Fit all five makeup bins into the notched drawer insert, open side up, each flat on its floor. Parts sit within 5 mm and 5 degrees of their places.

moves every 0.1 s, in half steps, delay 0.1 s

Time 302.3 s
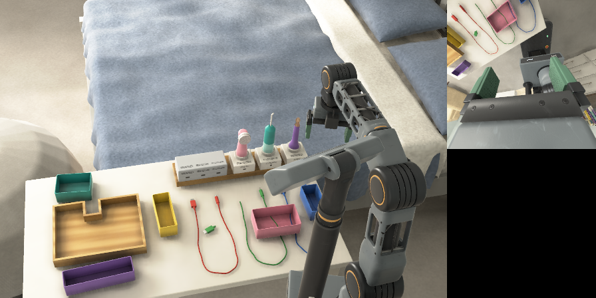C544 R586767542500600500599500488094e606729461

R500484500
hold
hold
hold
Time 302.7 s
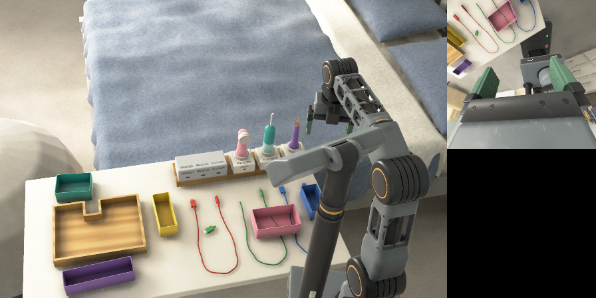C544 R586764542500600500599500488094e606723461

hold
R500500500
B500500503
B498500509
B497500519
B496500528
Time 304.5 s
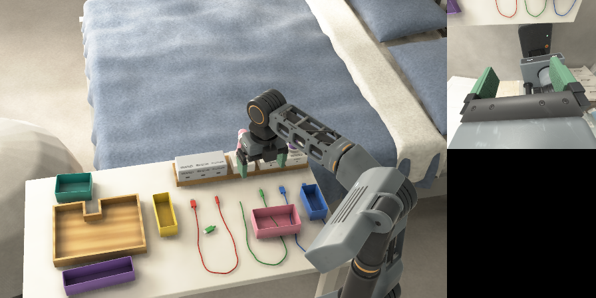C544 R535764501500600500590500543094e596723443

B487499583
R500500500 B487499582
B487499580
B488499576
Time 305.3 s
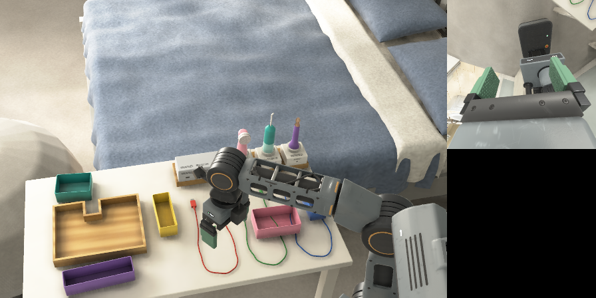C544 R515764453500600500562500578094e595723428

R500500504 B493499545
B494499537
B495500528
B497500520
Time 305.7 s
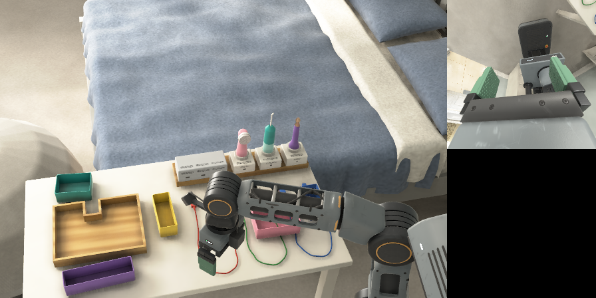C544 R514764440500600500553500585094e596723425

B498500511
R500500502 B501500504
B507500500
B516500500
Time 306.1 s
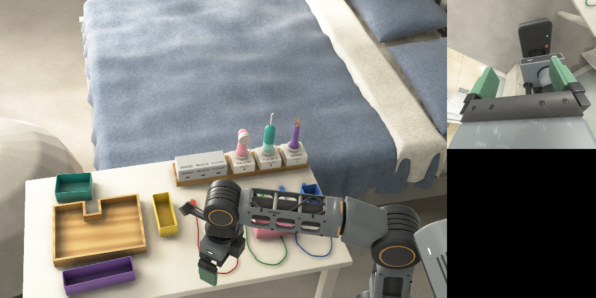C544 R514764435500600500550500587094e595723424

B525500501
B534500502
B542500502
B549500502
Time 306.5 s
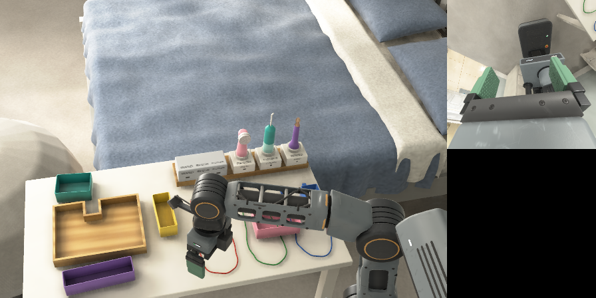C544 R506764440500600500550500587094e588723428

B555500502
B561500502
B565500502
B568500501
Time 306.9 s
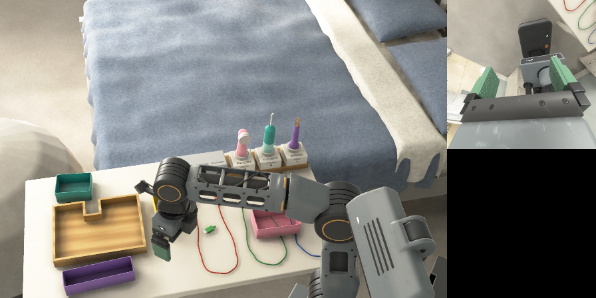C544 R486764451500600500549500587094e568723440

B571500501
B572500501
B572500501
B570500501
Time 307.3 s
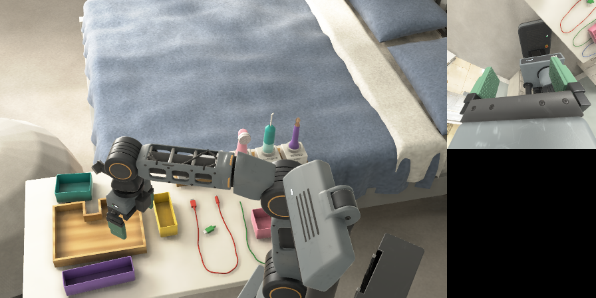C544 R459764466500600500549500587094e542723455

B568500501
B564500501
B559500501
B553500501
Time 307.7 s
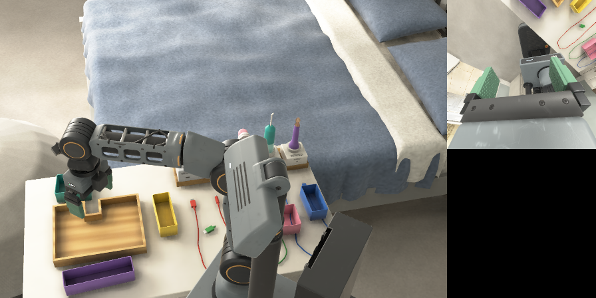C544 R434764480500600500549500587094e517723469

B546500501
B539500501
B531500500
B522500500
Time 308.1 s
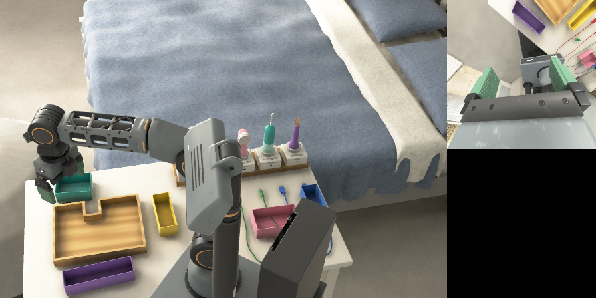C544 R415764491500600500549500587094e497723480

B514500500
hold
hold
hold
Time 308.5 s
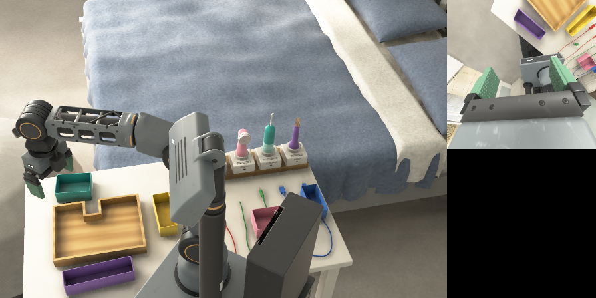C544 R411764493500600500548500588094e493723482

hold
hold
hold
R504522504500494500460
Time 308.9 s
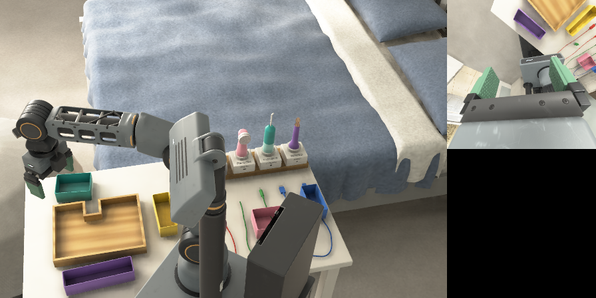C544 R411764493500600500548500587094e493723482

R507546509500488500460
R511568513500484500460
R515580513500480500500
R517594515500478500460
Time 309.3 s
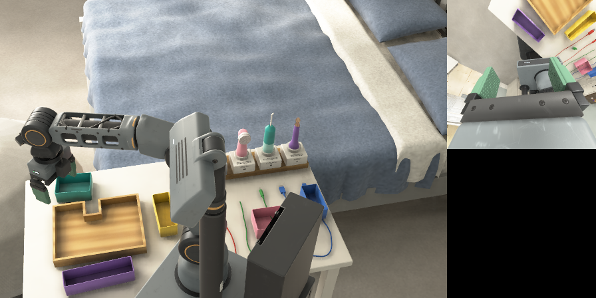C544 R413775495501600500540500592083e496723482

R517602517500476500460
R517608517500474500463
R519608518500472502500
R518608520502474502500
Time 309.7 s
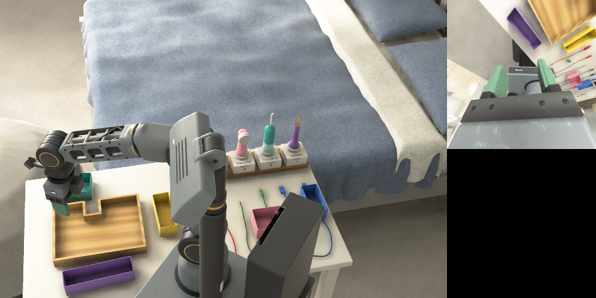C544 R416794498501600500525500597054e495723482

R518606520502474500500
R519606518500474500500
R519606518500474500500
R519608518500474500500
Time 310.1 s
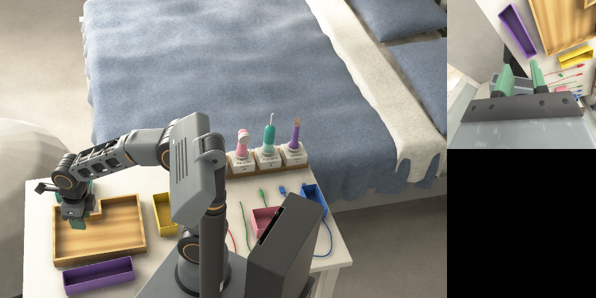C544 R419817502500600500506500600032e489724484

R518608520500474500500
R518604520500474500500
R519602518502474502500
R515594515502478502500
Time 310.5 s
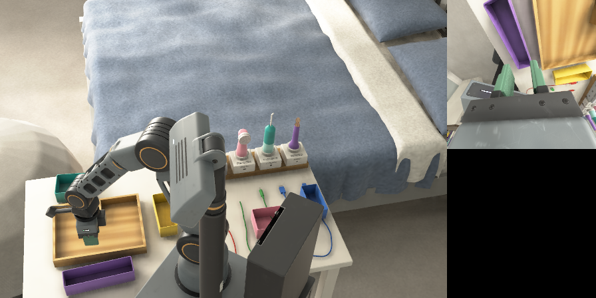C544 R423840506501600500486500599032e476727489

R515582513500482500500
R511562511500486500500
R509546509
R504526504
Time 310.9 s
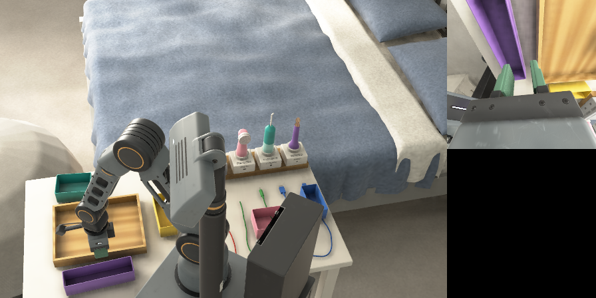C544 R426858509500600500472500596032e464734495

hold
R500498500500498500500
hold
R500500500500500500500
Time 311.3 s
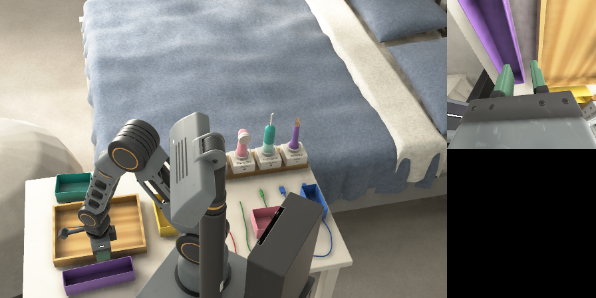C544 R427861509500600500470500596032e462736496

R502502500
R510514499
R518528497
R520542498500502500500
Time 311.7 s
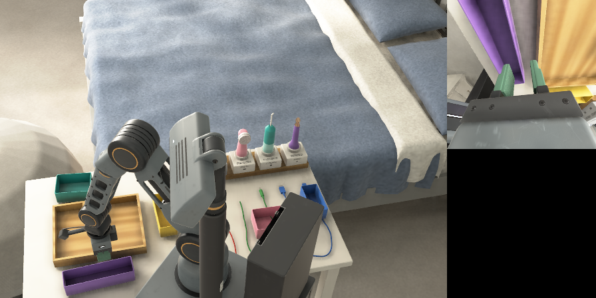C544 R428863509500600500471500596032e460737497

R516548497
R508542499
R502530500
R502516500
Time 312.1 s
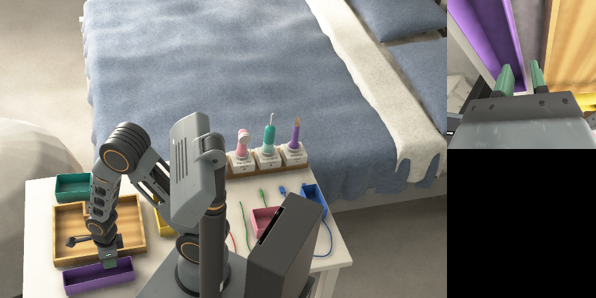C544 R431871509500600500472500596032e455741499

R500506500
hold
R500500500500500500468
hold
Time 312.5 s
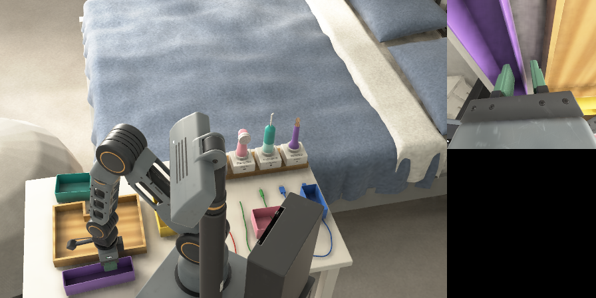C544 R431873509500600500472500596032e453743500

hold
hold
hold
hold
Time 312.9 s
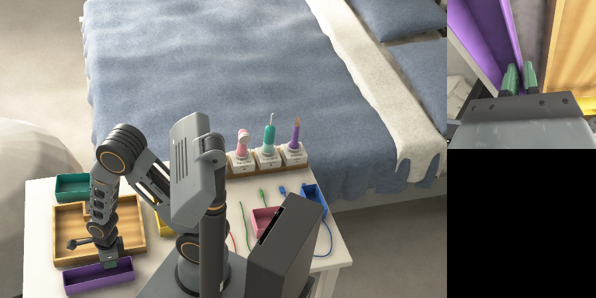C544 R431873509500600500472500596006e453743500

hold
hold
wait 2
R500482500
R498462500
